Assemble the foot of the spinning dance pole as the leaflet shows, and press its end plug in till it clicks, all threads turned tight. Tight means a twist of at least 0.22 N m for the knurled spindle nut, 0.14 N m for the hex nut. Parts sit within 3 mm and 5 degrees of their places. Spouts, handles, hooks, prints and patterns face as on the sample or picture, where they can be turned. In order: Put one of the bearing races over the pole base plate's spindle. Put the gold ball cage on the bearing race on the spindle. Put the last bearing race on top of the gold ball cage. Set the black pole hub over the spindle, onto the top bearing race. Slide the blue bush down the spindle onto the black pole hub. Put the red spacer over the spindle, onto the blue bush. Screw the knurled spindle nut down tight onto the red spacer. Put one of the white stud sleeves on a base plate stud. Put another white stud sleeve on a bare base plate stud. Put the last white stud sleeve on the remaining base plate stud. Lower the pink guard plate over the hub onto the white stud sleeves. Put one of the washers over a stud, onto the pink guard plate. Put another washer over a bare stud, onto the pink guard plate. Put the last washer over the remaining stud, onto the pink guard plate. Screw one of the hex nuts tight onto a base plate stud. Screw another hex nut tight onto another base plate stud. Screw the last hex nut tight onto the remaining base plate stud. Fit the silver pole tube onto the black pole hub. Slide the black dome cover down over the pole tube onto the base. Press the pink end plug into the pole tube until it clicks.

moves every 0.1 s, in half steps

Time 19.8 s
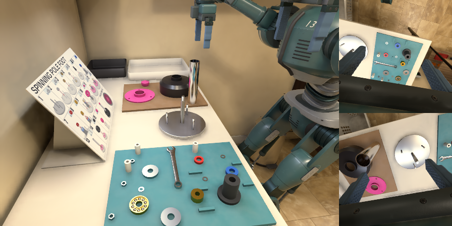C531 R534543442501600500515500401110e558501513 L574527370501600500514500401110e637483329

hold
R500506500 L500506500
R500518500e500518500 L500518500e500518500
R500528500e500530500 L500528500e500530500
R500528500e500530500 L500528500e500532502
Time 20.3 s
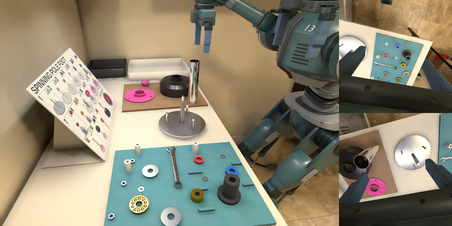C531 R534547442501600500515500401110e557504513 L574531370501600500514500401110e637486329

R500514500e500516500 L500514500e500516502
L500504500
hold
hold
hold
R499502506500508498461
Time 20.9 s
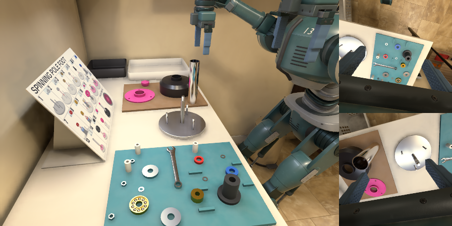C531 R534548442501600500514500401110e558506513 L574532370501600500514500401110e637488329

R498502514501518496500
R497502524501530494500
R493504533499542492500
R492506543497556490500
R490508553498568488500
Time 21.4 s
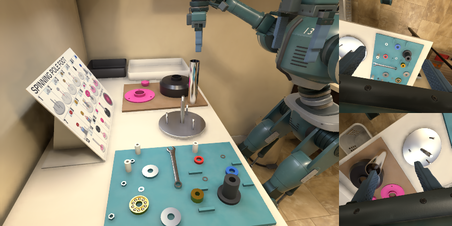C531 R532549450508600498477499403071e558507519 L574532370501600500514500401110e637488329

R489508561494582485500e518504559
R489508565492590485500
R487506567488594486500
R484508568486594488500
R482508568483596490500e545516583
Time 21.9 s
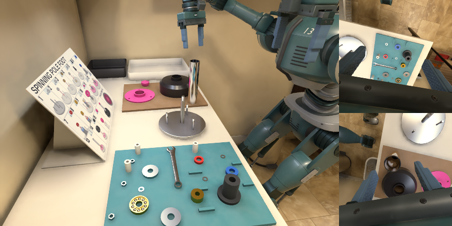C531 R529552468511597479413499450071e565510537 L574532370501600500514500401110e637488329

R480508568483596492500
R478506568482596496500
R476508569482596499500
R474506571482594501500
R474508571483592504500e564522560
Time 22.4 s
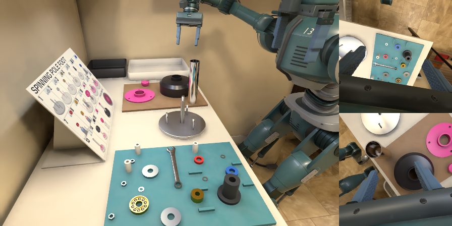C531 R522553486487592463406500533071e580517557 L574532370501600500514500401110e637488329

R477506565485584506500
R480504558489574509500
R483504548491562507500
R486504540493550507500
R490502529495534505500
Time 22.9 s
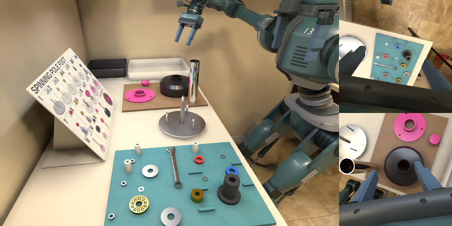C531 R518554499461587470439500579071e591522567 L574532370501600500514500401110e637488329

R493500519497522504500
hold
R500502502500504500500
hold
R500500500
hold
L500500498500498500500
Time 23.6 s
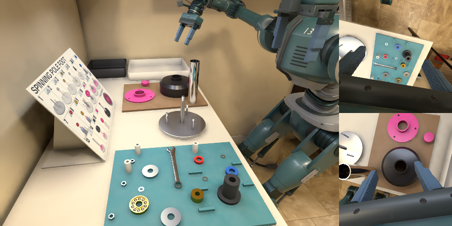C531 R517554501458586472445500583071e593523568 L574532370501600500514500401110e637488329

L501500492500492502500
L501498482501484504500
L502498474501476506500
L501498466503468508500e530510490
L504498458503458508500
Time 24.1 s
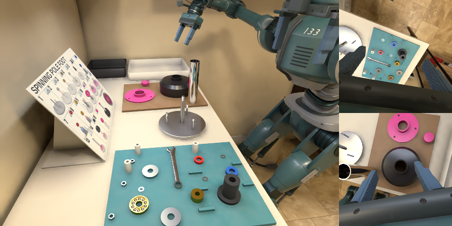C531 R517554501458586472445500583071e593523568 L574531365496600500530502405110e641490327

L505498450505452511500
L506502444507446511500e543530480
L506506440510440512500e547534480
L508510441512434512500e547538478
L508514441514432512500e544546476
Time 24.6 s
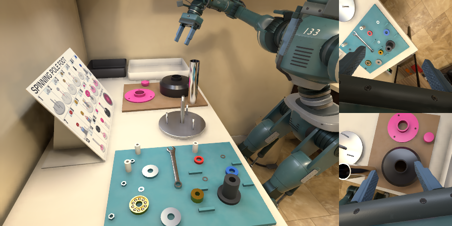C531 R517554501458586472445500583071e593523568 L576532350485599503572513432110e652498322

L506520442518430513500e540554475
L504526446521430511500
L500532454525428510500
L495536463527430508500
L488538472530432504500e507566479
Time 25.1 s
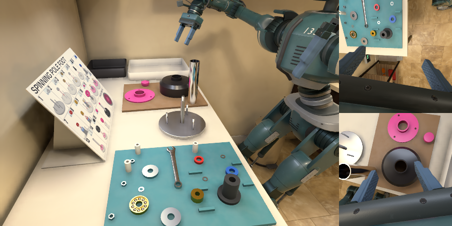C531 R517554501458586472445500583071e593523568 L577538338472596509595529486110e661514316

L480540481530434502500e495572477
L473542490530438502500e485568480
L467540501530442500500e476562483
L462536513528446500500e468558483
L458532522527450498500e460554484
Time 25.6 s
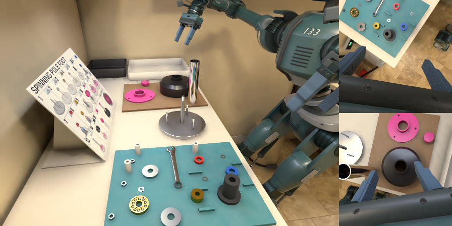C531 R517554501458586472445500583071e593523568 L571549335463592517585526546110e657531310

L455526530527454498500e455542488
L453522534525458497500e452534493
L454516538521462497500e448528495
Re500496498 L456510540516464498500e448516497
L460506541514468498500e450508499
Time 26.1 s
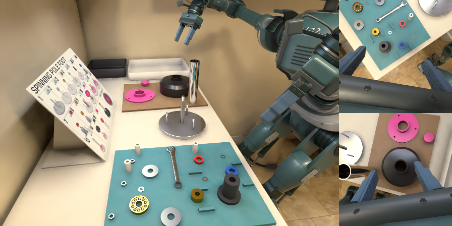C531 R517554501458586472445500583071e593523568 L558555344458588520559510580110e644540309

Re500498498 L462500541512470500500e451502501
L464500539510474499500e453498501
Re500498498 L471496534508476499500e461494503
L475498531506480499500e467490505
L481496524504484501500e473490504
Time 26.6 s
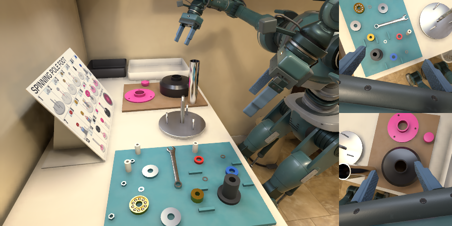C531 R517555501458587472445500583071e593522568 L550555353454587518538501592110e633539309

L483496520504488501500e479492503
L490496515502490500500e486494502
L493498509e488496502
L495498505500498502500
hold
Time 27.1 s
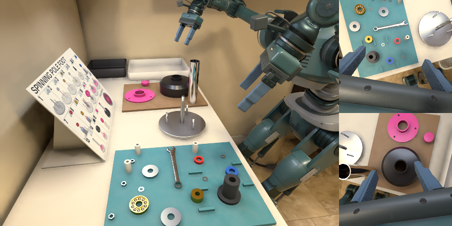C531 R517554501458586472445500583071e593522568 L547554357453587515531500595110e629538310

hold
hold
hold
B506504500
B516510501
B529518502
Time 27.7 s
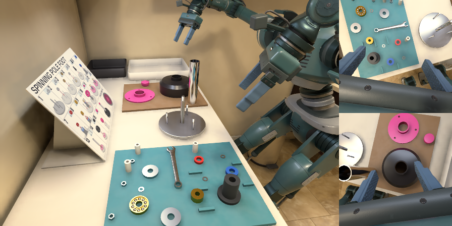C531 R515554499458586472445500583071e591522566 L545554355452586515531501595110e627538308

B539525503
B547530503
B552533503
B553534503
B550532502
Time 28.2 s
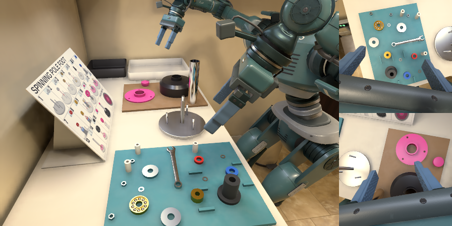C531 R492555479459586471444500583071e568522546 L524554335452586515530500595110e606538289

B543527502
B534521502
B522514502
B510507501
hold
